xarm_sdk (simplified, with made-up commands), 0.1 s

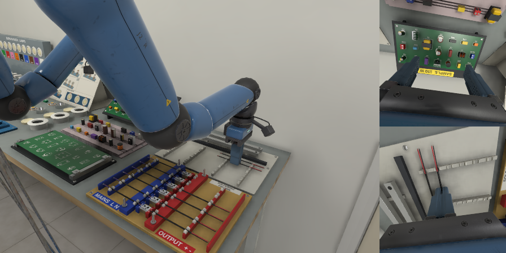R 584 -253 825, 0 0 -100, -100 -4 0, 2. L 551 239 985, 50 3 -87, -1 100 3, 94. Base. Camera -61 -505 1223, 76 51 -40, 58 -82 5
right.set_servo_cartesian([584.4, -253.0, 824.9, -179.9, 0.1, -87.9])
right.set_gripper_position(21)
left.set_servo_cartesian([551.0, 239.2, 985.4, 178.3, 30.0, 179.7])
left.set_gripper_position(850)
base.move(0.0, 0.0, 0.0)

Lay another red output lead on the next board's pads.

right.set_servo_cartesian([584.2, -254.0, 828.5, -179.8, 0.1, -87.9])
right.set_gripper_position(3)
left.set_servo_cartesian([550.8, 239.4, 985.7, 178.3, 30.0, 179.7])
base.move(-0.1, 0.0, 0.0)
